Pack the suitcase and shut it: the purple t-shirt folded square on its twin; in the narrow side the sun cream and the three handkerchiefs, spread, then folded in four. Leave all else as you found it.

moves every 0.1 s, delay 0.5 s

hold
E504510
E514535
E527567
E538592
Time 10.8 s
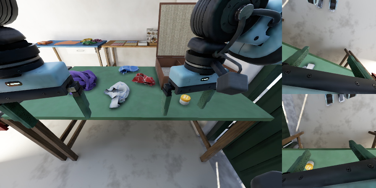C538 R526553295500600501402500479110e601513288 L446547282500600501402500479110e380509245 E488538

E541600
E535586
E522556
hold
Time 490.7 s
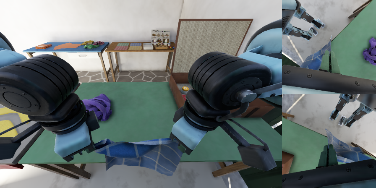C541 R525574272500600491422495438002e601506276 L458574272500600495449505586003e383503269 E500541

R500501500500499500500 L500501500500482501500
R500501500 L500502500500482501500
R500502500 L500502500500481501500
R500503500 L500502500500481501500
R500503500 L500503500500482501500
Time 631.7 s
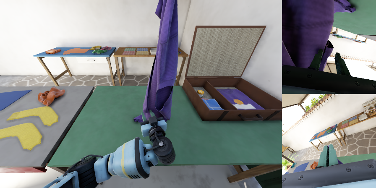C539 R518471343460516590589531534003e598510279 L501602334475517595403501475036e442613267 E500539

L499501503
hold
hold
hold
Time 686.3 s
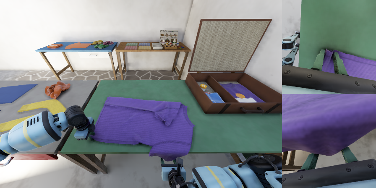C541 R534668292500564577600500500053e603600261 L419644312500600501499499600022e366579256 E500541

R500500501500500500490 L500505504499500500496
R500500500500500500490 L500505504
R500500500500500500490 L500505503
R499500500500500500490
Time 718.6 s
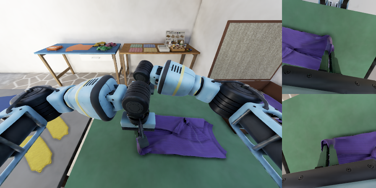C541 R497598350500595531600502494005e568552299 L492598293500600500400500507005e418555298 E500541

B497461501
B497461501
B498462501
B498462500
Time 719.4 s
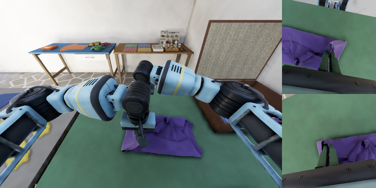C541 R497599350500595531600502494005e566552299 L492598293500600500400500507005e416555298 E500541

B498469500
B498471500
B499473500
B499476501
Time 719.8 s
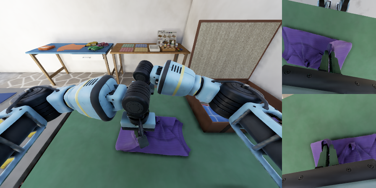C541 R497599350500595531600502494005e566552299 L492598293500600500400500507005e416555297 E500541

B498479501
B498481500
B499484500
B500488500
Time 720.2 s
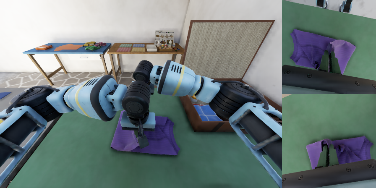C541 R497599350500595531600502494005e566552299 L492598293500600500400500507005e416555297 E500541

B500491500
B500494500
hold
hold
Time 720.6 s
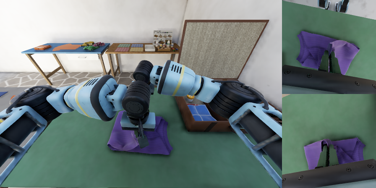C541 R497599350500595531600502494005e566552299 L492598293500600500400500507005e416555298 E500541

hold
hold
hold
hold
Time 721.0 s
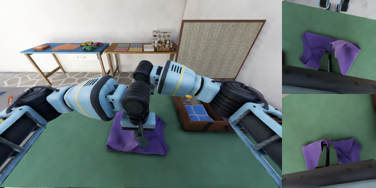C541 R497599350500595531600502494005e567552299 L492598293500600500400500507005e416555297 E500541

hold
hold
hold
hold
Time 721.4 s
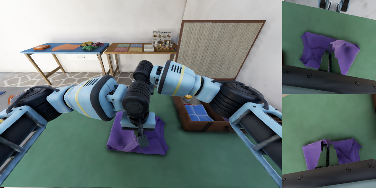C541 R497599350500595531600502494005e567552299 L492598293500600500400500507005e416555298 E500541

R505506499499500503500 L505506499500500503500
R511512499498499506500 L510513498500500506500
R516518499498499507500 L515518498500501507500
R518521498498499507500 L518521498500501507500
R519524498498500507500 L518524497500500507500
R519526498498500507500 L519526496500500507500
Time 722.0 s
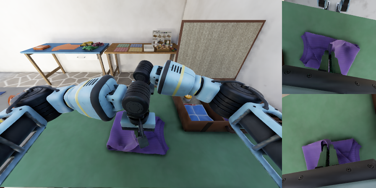C541 R497599350500595531600502494005e566552299 L492598293500600500400500507005e416555298 E500541

R519527497498499507500 L519527496500501507500e532498499
R519526497498499507500 L518527497501501507500e531495499
R518526498497499507500 L517526498501500506500e529503496
R517529498497499508500 L516528497500500506500
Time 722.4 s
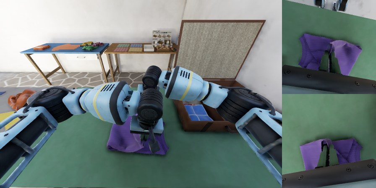C541 R503606349490596528599511495005e576558297 L497606292490600500401490507005e427557299 E500541

R517527499498499508500 L516528497500500506500
R517529497497499508500 L516529497500500506500
R514524498497499508500 L513524498500500505500
R510519499498499507500 L509518498500500505500
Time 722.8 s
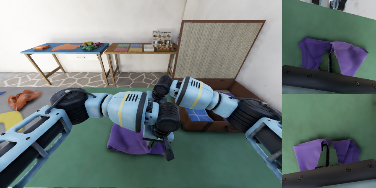C541 R511617348480595525598521495005e587566292 L505617291479598500402480508005e441558298 E500541

R505510500499499504500 L505510499
L502503499
hold
hold
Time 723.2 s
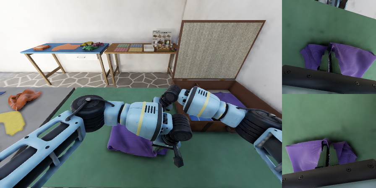C541 R519630347469593520595532496005e595574286 L513630290470595500405470507005e454565295 E500541

hold
hold
L500499500
R499499500
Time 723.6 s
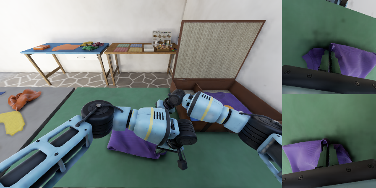C541 R521635347463591517592538496005e597577283 L515635290466594500406466507005e459567292 E500541

hold
hold
hold
hold
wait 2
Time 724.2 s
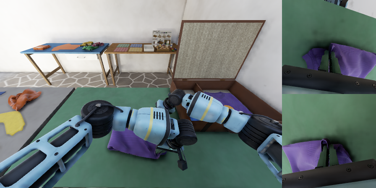C541 R522635347463591517592538496005e597577283 L515635290466594500406466507005e459567292 E500541

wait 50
L500500500500500501500
R502503500500500501500 L503503499
R504505500500500502500 L507506499500500502500
R506506499500500503500 L508507499500500503500
R505504500500500503500 L508506499
R502503500 L505503499500500501500
L501501500
hold
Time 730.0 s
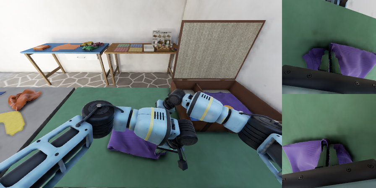C541 R521635347463591517592538496005e597577283 L515635290466594500406466507005e460567292 E500541

hold
R500500500500500500510 L500500500500500500510
R500500500500500500505 L500500500500500500505
R500500500500500500503 L500500500500500500504
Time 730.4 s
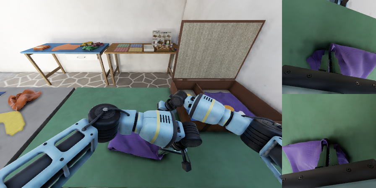C541 R523637346459590517591542496005e599579282 L518638289463593500408463507005e465569289 E500541

hold
hold
hold
R500500500500500500509 L500500500500500500509
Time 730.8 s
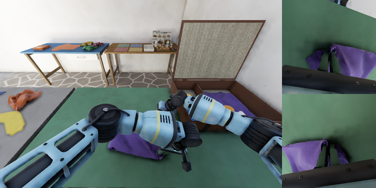C541 R523637346460590517591542496008e599579282 L518638289463593500408463508007e465569289 E500541

hold
R500500500500500500497 L501500500500500500497
R503500500500500498490 L503500500500500497490
R507500500499500495500 L506501500500500493500
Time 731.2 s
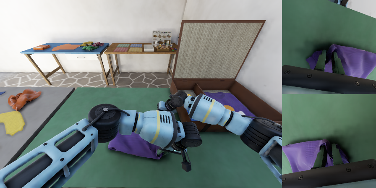C541 R523637346460590517591542496017e599579282 L518638289463593500408463508018e465569289 E500541

R512501500499500493510 L511501500500500491510
R515502499499500493500 L516501499500500491500
R519502499498501493500e504492501 L518502499500500491500
R519502499498501493500e504491502 L518502498500500491500
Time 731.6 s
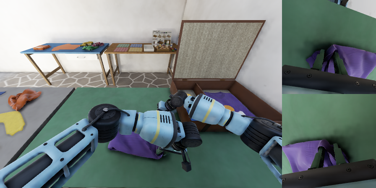C541 R523637346460590517591542496026e599579282 L519638289463593500408463508026e465569289 E500541

R515502499499500493500 L514501499500500490500
R510501499499500493518 L510500500500500491518
R504489497498500494500 L505489502500500494500
R499476493498500495522 L501476505500500497522
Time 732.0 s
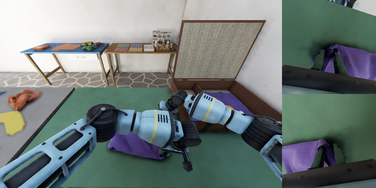C541 R527638346467593516594534496025e599577282 L522638289472596500404472508027e463570290 E500541

R496466490498500495500 L499466508
R496465490497500495500 L498463507
R496475493498500497500 L498474505
R498490497
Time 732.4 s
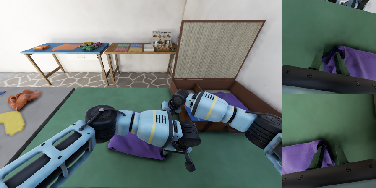C541 R534638346477596514597525494033e600574283 L529639289486599500401486508033e461571290 E500541

L500500500
hold
hold
hold
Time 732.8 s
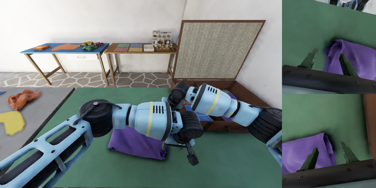C541 R534627343484598512598517493062e600568285 L530627291490600500401490508063e459565293 E500541

hold
hold
hold
hold
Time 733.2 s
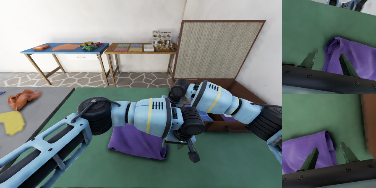C541 R533623341486598510599515493062e600566286 L529623292490599500401490508063e459564293 E500541

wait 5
R496508500499500499500 L497508501500500500504
R491517500497500499500 L494516503500500500509
R488524500497500498500 L491522504
R487524500497500498500 L491523504500500499505
R489524499497500499500 L493523502
R493521500497500499500 L495521501
R497518500 L498518500e499506498
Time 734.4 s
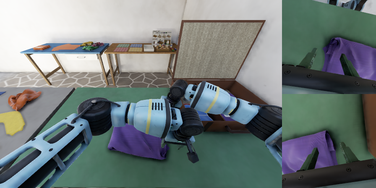C541 R532625341487599509599514493062e599567286 L528625292490599500401490508072e458565293 E500541

R499515500 L500515500
R500512500 L501511500
R500512500 L500511500
R500509500 L500508500
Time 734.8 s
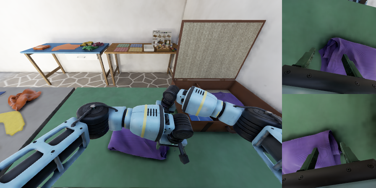C541 R527635341489599504599512492062e592572288 L525635294491600500401491508077e455570293 E500541

R500506500500500500494 L500506500500500500490
R499503500 L499503500
R498503500500500501491 L497502501500500501481
R496503500 L495502501
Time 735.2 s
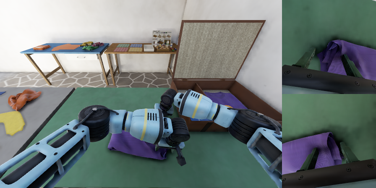C541 R527642341489599503599511492062e589575288 L525641294490600500401490508077e455573292 E500541

R496503500500500501490 L494502501500500501490
R495503500499500502490 L493502502500500502500
R497503500499500502492 L494502501500500502490
R496503500500500502500 L494502501500500502500
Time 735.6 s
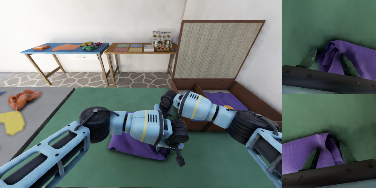C541 R526643342489599504599512492057e589576288 L524643294490599500401490508067e455574292 E500541

R497504500500500502494 L494502501500500502490
R496503500500500503500e500499501 L494502501500500503500
R497503500500500503493 L495502501500500503494
R496503500499500503500 L495502501499500504500
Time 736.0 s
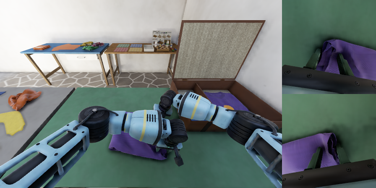C541 R524643342485599504599515492032e588577288 L522643294487599500401487508041e454574292 E500541

R497504500499500503494 L495503501499500504492
R497503500500500505500 L495503501500500505500
R497503500500500506493 L495502501500500506493
R497503500500500507500 L496502501500500506500
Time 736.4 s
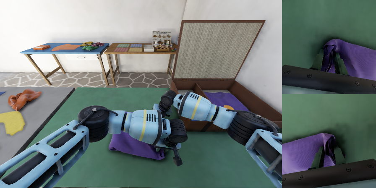C541 R522643342480598504598520493021e589577288 L520643294483599501402483508025e454574292 E500541

R497504500500500506493 L496503501500500506493
R497503500500500505500 L496503501500500506500
R498505500499500504495 L496503501500500506495
R498505500500499504495 L497503501500500506495
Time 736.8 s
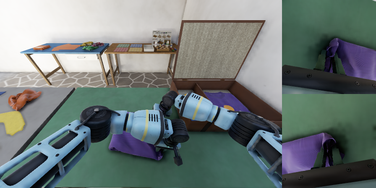C541 R521643342475597504597525493017e590577287 L518643294478597500403478508019e456573292 E500541

R499504500500500503495 L497503501500500505495
L498503500500500503495
R499504500 L498502500
R499503500
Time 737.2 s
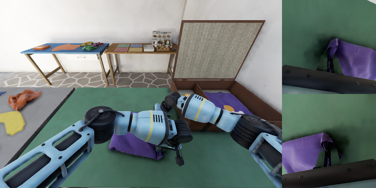C541 R520643342466594504594534493010e592579286 L517643295468595500406468508010e460573291 E500541

R499502500 L498501501
hold
R500502500 L499500501
hold
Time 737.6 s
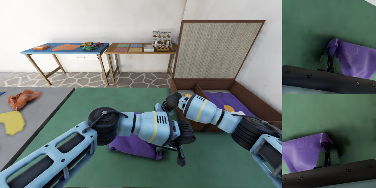C541 R520643342462593504592538493009e593580285 L517643295463593501408463508009e463573289 E500541

hold
L499501500
hold
R499502500 L499500500
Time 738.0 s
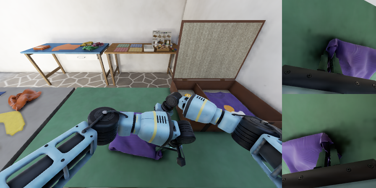C541 R520642342462593504592538493009e593580285 L516642294463593501408463508009e463572289 E500541

R497496500500499498500 L497495501500500498500e493494505
R494489501500499496500 L494488501500500496500
R491483501500500495500 L491482502499500496500
R489479501500500495500 L489479501499500496500
R487476501500500496500 L487477501500500496500
R485475501501500496500 L485476501500499496500
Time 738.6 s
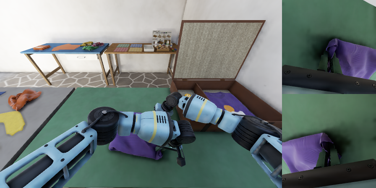C541 R520642342463593504592537493008e593580284 L516642294463593501407463508009e463572289 E500541

R482473501501500495500 L483473502500499496500
R481472501501500495500 L481472502500500496500e471484509
R480472501501501495500 L480473502500500495500e471483507
R482474501501501496500 L481475502499500495500
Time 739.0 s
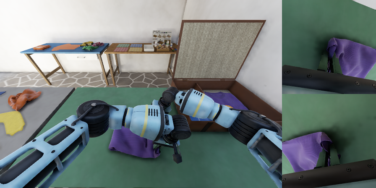C541 R517635342469595504595531493008e590576288 L513635295469595500405469508009e455568293 E500541

R484478502501500496500 L484478502499500496500
R488485501500500496500 L488484501500500497500
R493491500500500497500 L493491501500500498500
hold
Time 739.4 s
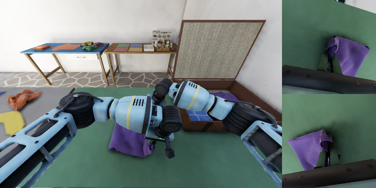C541 R509623343475597505597525494008e584570292 L506623295475597501403475508009e443562297 E500541

hold
hold
hold
R500500500
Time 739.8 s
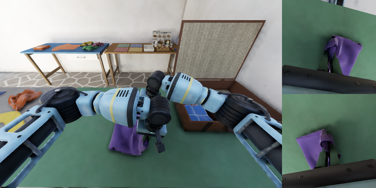C541 R502613343482598507598518493008e576564296 L498613296482598501402482508009e433558299 E500541

hold
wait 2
R490492501501500498500 L491491501502500498500
R480482502502500496500 L481482502504500496500
R471473502503500496500 L472474503505500496500
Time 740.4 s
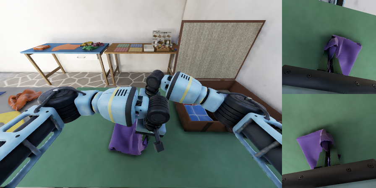C541 R502613343483598507598518493008e575563296 L498613296482598500402482508009e431557299 E500541

R469470502503500496500e468477507 L469470503504500496500
R468466502502501496500e464473505 L469466503504500496500
R469464502502501496500 L468464503504500497500e461470492
R472464501503500496500 L470464502505500497500e464463489
R476465501503500496500 L474465501504500496500e468470487
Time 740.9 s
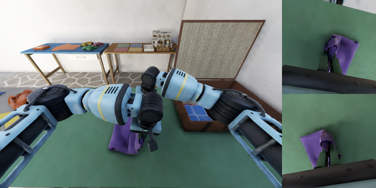C541 R496608344486599508599515493008e570561298 L493608296486599504401486507009e426555299 E500541

R481465500503501497500 L479465501504501497500
R485464500504501497500 L482464501504502498500
R487463500505502498500 L484463501505502498500
R489465500505502498500 L486465500505502498500
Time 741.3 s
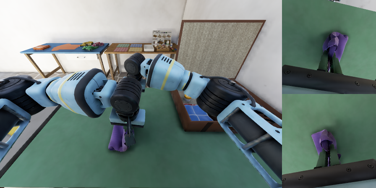C541 R482593345492599512599509493008e555550300 L479592297492599511401491507009e409546296 E500541

R492469500505502498500 L489469500504501499500
R495475499504502498500 L493475500504502499500e491480490
R501481499503506500500 L498481500503506500500e493477490
R508486497502511502500 L502486499502511502500e499484495
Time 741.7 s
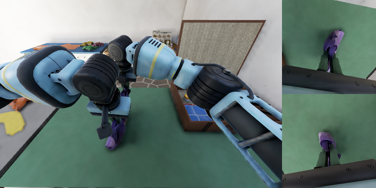C541 R474577345497598518600505492008e543540298 L470577297497598517400495509009e397535291 E500541

R516489495502513504500 L505489499502513504500e505490500
R522490493502513504500 L506490499502513504500
R529491491501514504500 L508490498502513504500
R533493490501514503500e538497503 L509492497501513504500
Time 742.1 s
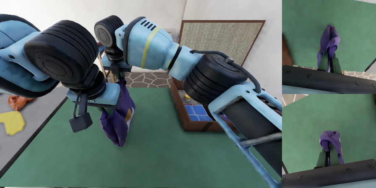C541 R471564345500597524599503488008e537531296 L466564297500597524401497512009e391528286 E500541

R535492489501513503500e540490500 L510492497502514504500e509487501
R537492487501513503500e543489497 L510493498502514504500e508482498
R538493485501513504500e543490495 L511493498502513503500e509486499
R538496485501513504500e542489492 L512495498501513503500
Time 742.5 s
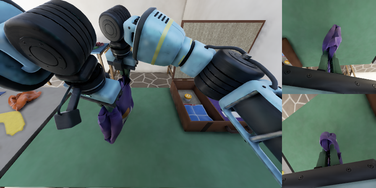C541 R479559342499596527595509469008e545529297 L468560297500596527405491531008e392522285 E500541

R536496486501514503500e540491490 L512496498501514504500
R534496486501514503500e534497491 L512496498502514504500
R533497485500513504500e533502491 L513497499501513504500
R532496483500513504500e533501489 L515497499500513504500
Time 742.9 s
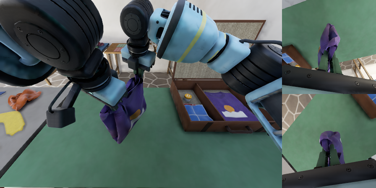C541 R492556337500596529587514453008e562526297 L471556296499596529413485547008e396517286 E500541

R533497481499513504500e533497486 L517498499500513504500
R534497479499513504500e535491481 L519497499501513504500
R535497476500513504500e536492478 L521497499501513504500
R535497475500513504500e533498479 L521497499500513504500
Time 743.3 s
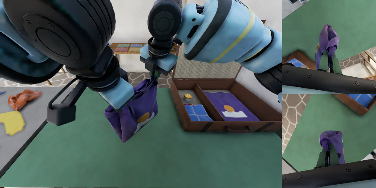C541 R508555331500595531575521437008e579523294 L477554295500595531425480563008e401515287 E500541

R533497476499514504500e532501479 L521497500500513504500
R531499477499514504500 L520499500500514504500
R528498478500513504500 L519498499501514504500
R526499480500513504500 L518499499500513504500e517493499
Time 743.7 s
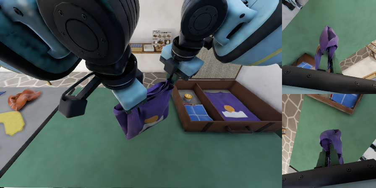C541 R523553323500595531560525424007e595522287 L484553295500595531440475576008e409513289 E500541

R521499484499513504500 L515499499500513504500e514487495
R515499487499512503500 L511499500500512504500e510490496
R508499493500508502500 L506499500501508502500
hold
